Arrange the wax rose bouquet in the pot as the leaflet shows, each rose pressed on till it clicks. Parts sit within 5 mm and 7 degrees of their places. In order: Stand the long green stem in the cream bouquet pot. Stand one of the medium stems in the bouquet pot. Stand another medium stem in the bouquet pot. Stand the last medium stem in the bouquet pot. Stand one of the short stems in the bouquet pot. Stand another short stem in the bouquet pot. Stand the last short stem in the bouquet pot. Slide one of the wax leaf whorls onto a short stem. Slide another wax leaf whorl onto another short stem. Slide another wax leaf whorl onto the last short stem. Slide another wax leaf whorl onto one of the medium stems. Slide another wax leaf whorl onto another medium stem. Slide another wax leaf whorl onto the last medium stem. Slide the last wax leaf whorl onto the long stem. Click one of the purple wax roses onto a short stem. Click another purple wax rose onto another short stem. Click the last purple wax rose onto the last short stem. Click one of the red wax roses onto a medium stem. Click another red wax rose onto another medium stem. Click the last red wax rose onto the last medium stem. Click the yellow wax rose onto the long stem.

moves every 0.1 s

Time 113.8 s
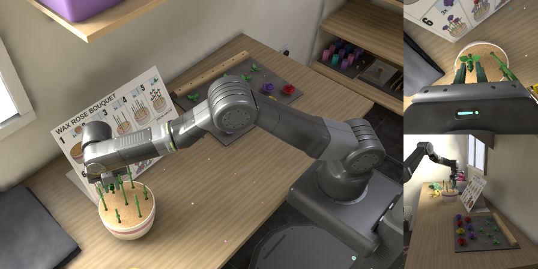C549 R430758423500600500595500531022e516664421

R501499500
hold
hold
hold
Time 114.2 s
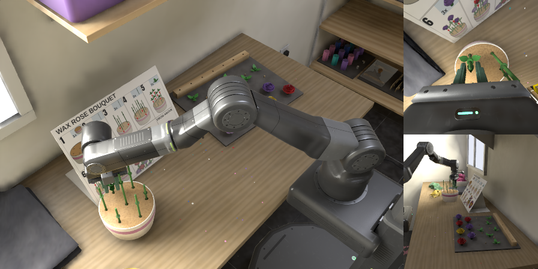C549 R430758423500600500595500531022e516664421

hold
hold
R502489500
R502478500
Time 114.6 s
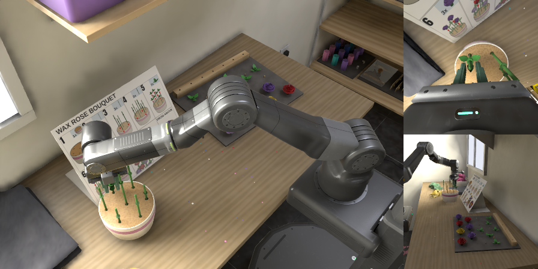C549 R430758423501600500595500531022e516663421

R501469501
R502468504
R503477515
R505487527
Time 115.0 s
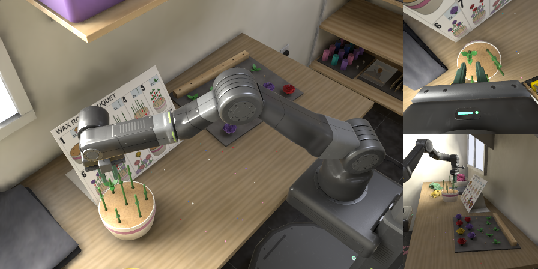C549 R430745426500600500595500531022e519659422

R510494540
R515495548
R522495549
R527496547
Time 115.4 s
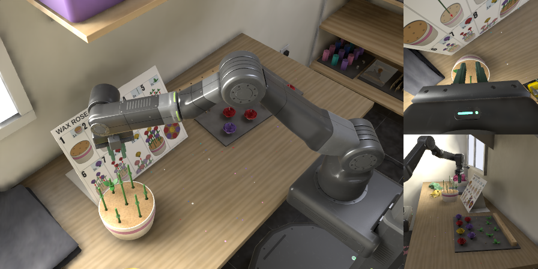C549 R436743445500600499595500531022e522653432

R531496545
R533496544501500500500
R533496543
R533497543
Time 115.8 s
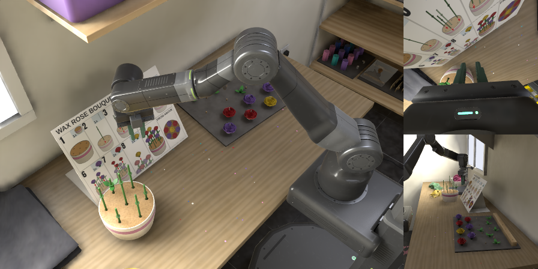C549 R449742464500600500595500531022e530644441

R533498544
R533498544
R533498543
R533499543
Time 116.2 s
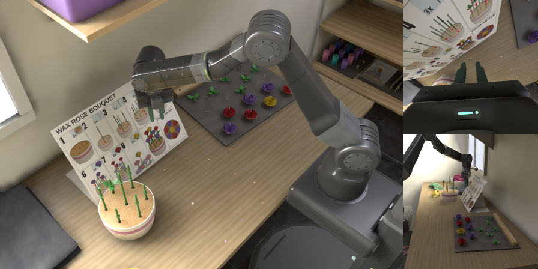C549 R462742483500600500595500531022e537639450

R533499543
R533499544
R533499544
R533499544500501500500
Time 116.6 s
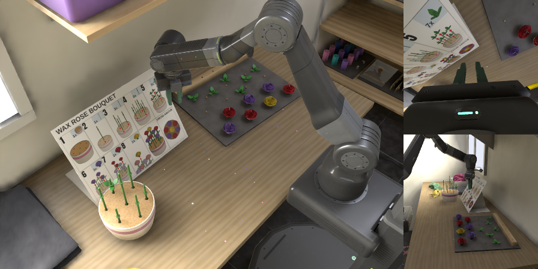C549 R474741500500600500595500531022e544636459

R533499543
R532499542
R529500538
R525503533
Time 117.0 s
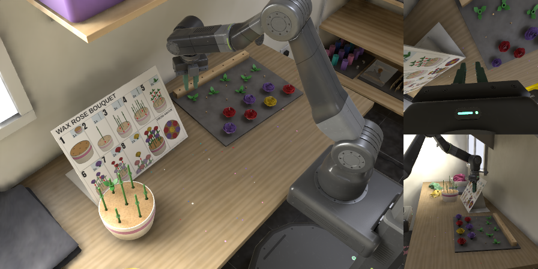C549 R489742520500600499595500530022e549635468

R516513528
R507524525
R500534528
R496539531
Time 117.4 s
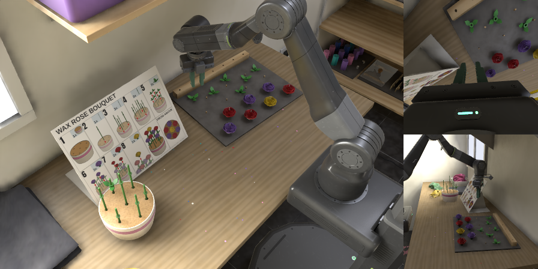C549 R493751532500600500595500530022e546641477

R495542533
R495541532
R495541531
R495539529
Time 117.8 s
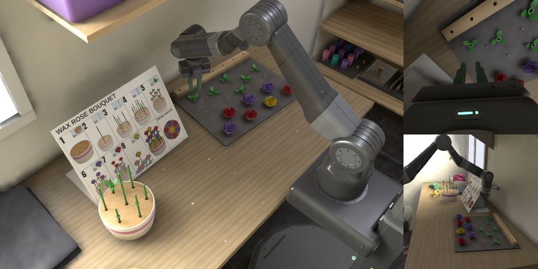C549 R490769546500600499595500530022e538656489

R496531523
R498521515
R500510507
hold
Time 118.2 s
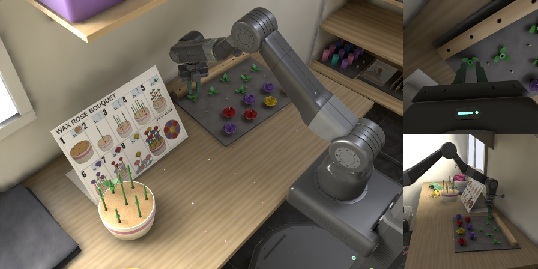C549 R489780554500600500595500530022e535666495

hold
hold
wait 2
R502504492
R503509486
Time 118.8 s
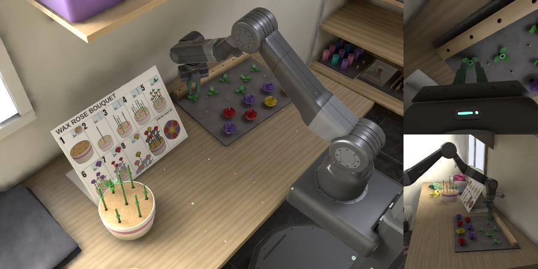C549 R489780553500600500595500530022e535666494

R502510488
R501510494
R501511497
R501511498
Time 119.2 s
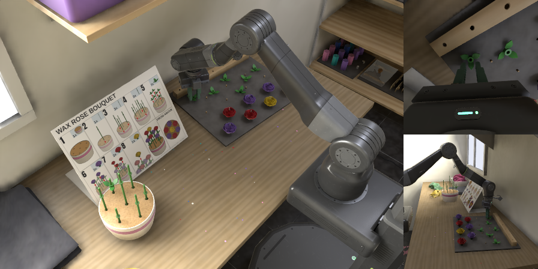C549 R490785550500600500595500530022e534667494

R501507499
R500504500
hold
hold
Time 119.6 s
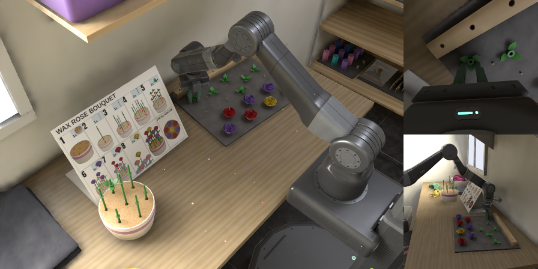C549 R490788549500600500595500530022e533668494

R501499499500500500497
hold
hold
R501499500500500500497
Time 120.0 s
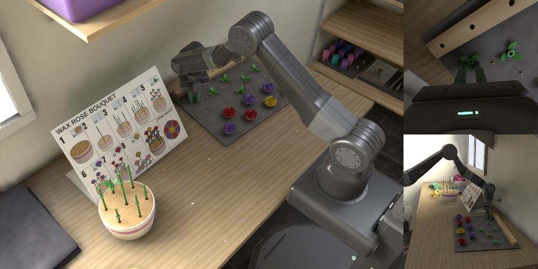C549 R490788549500600500595500530019e533668494

hold
R501499500501500500497
R500499499
hold
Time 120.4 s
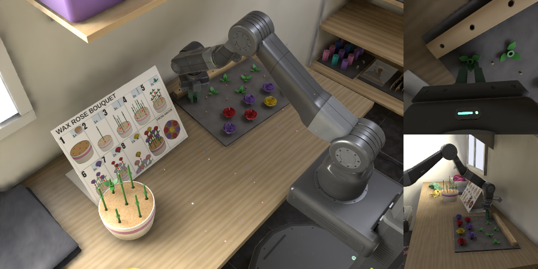C549 R490788549500600500595500530015e533668494

hold
hold
R501489499
R502477498
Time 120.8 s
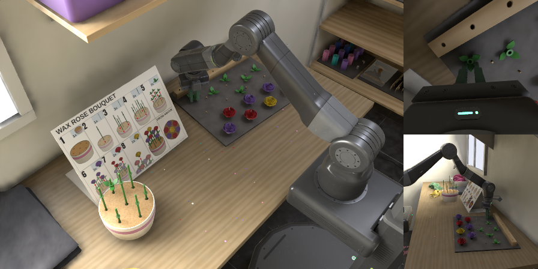C549 R490785549500600501595500530015e533667493

R505462492
R508453484
R510449478
R512451475
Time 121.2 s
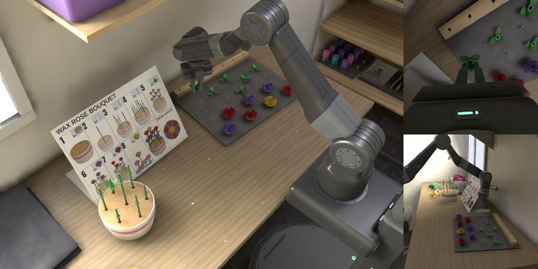C549 R493765542500600501595500530015e540653486

R512451474499500500500
R509452472
R501453471
R492457470
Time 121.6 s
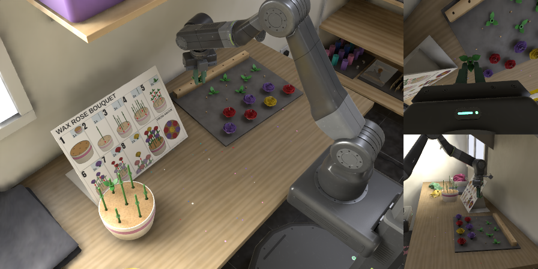C549 R495745530500600500595500530015e549638475

R485469464
R481481457
R479487451
R478489449
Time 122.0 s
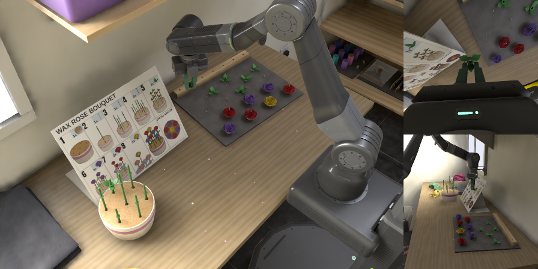C549 R486737511500600500595500530015e550632464

R478489449
R478490449
R478490449
R478489449
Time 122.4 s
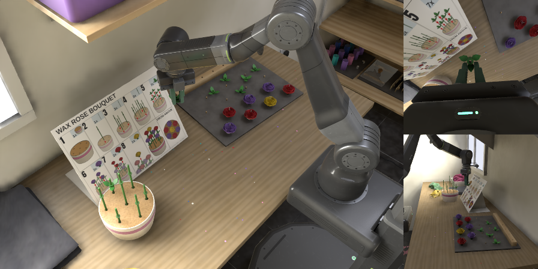C549 R476733489500600500595500530015e549630453

R478489450
R478490450
R479490449
R479490449
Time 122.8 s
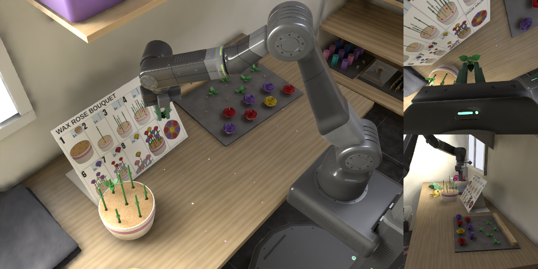C549 R466729467500600500595500530015e547630443

R479489449
R478490450
R478489450
R479490450
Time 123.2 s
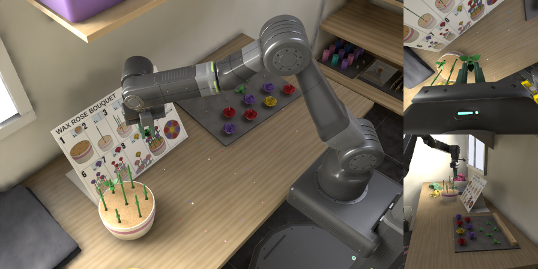C549 R458725448500600500595499530015e543633434

R479490449500499501500
R479491449
R478493449
R478496450499500500500
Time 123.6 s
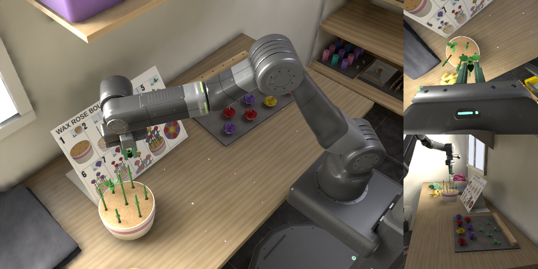C549 R447721423500600501595500531015e537638424

R478499450
R480501452
R484507461
R489516473
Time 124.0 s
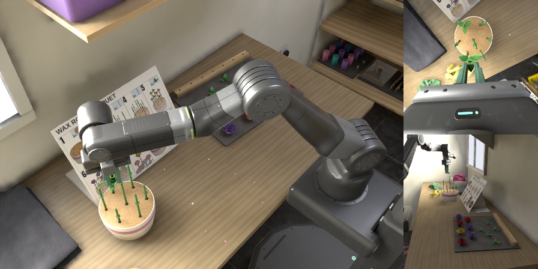C549 R438724405500600500595500531015e530647414

R494531485
R498542491
R499539495
R500527497
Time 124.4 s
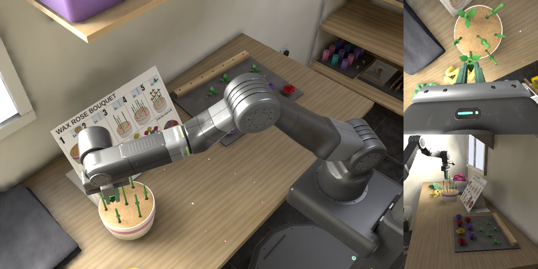C549 R437738401500600500595500531015e525653411

R501514499
hold
hold
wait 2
R503503495
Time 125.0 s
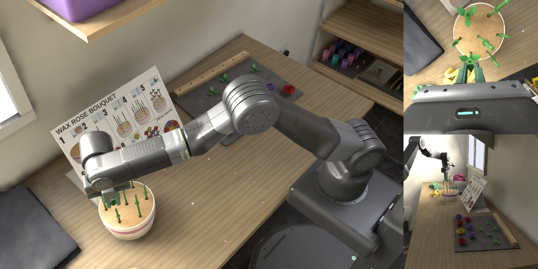C549 R437742401500600500595500531015e525654410

R505507491
R505509492
R504508496
R502508498
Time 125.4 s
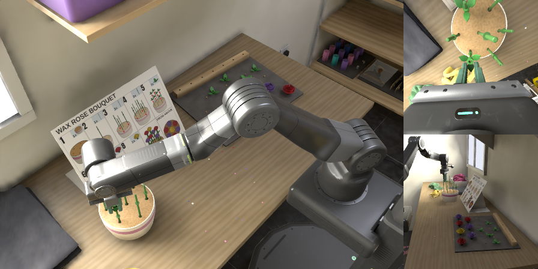C549 R438746398500600500595500531015e525655409

R501508499
R501511500
R502514501
R502517501
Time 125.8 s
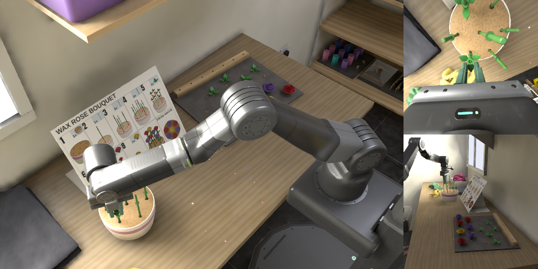C549 R438750398500600500595500531015e523657408

R502517500
R501514500
R501510500
R501505500
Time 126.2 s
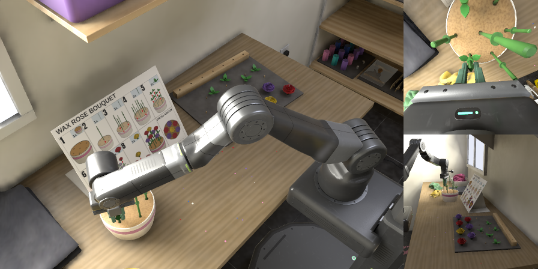C549 R438757398500600500595500531015e522659408

hold
hold
R502499500500500500507
hold
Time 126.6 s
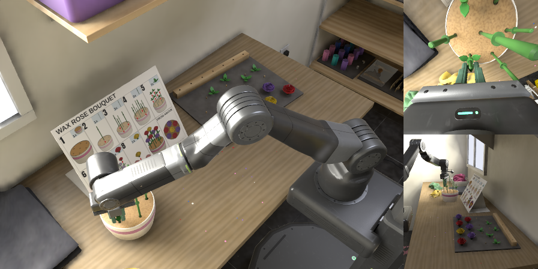C549 R438758398500600500595500531015e522660408

hold
hold
hold
hold
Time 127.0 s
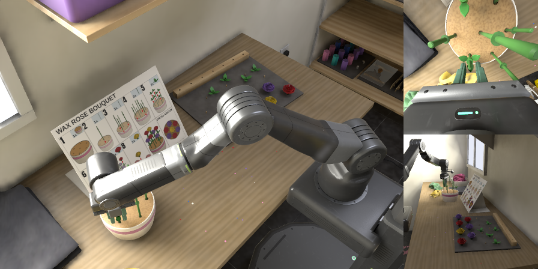C549 R438758398500600500595500531022e522659408

hold
R501488500
R501476501
R503465501
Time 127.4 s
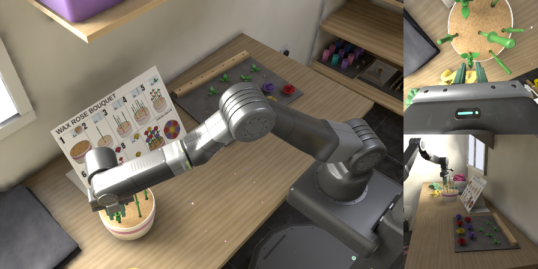C549 R438753398500600500595500531022e523658408

R507461502500499500500
R515459505500497500500
R525464510500496500500
R532476514500495500500
